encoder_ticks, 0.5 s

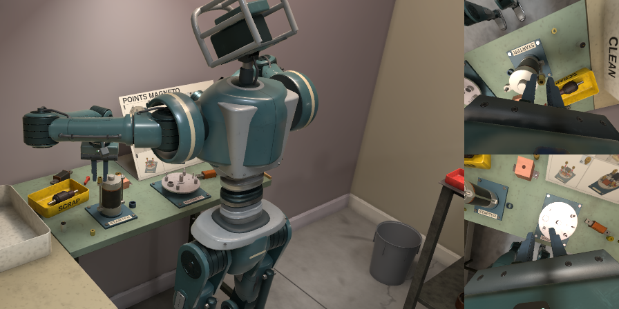R joints 89 30 -105 127 -117 72 71, 358 -46 1008, 25 15 -96, 51 -86 0, 30. L joints 85 58 -103 117 -101 75 -152, 389 238 974, 0 0 -100, 54 84 0, 20. Torso joints 509. Base. Camera -1000 973 1891, 65 -61 -46, -64 -76 11
3059,2393,849,3495,714,2868,2861,30,3011,2705,871,3377,899,2904,324,20,509,0,0,2048

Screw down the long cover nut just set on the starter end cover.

3060,2394,850,3496,715,2868,2861,30,2992,2706,894,3377,893,2917,1014,20,508,0,0,2048
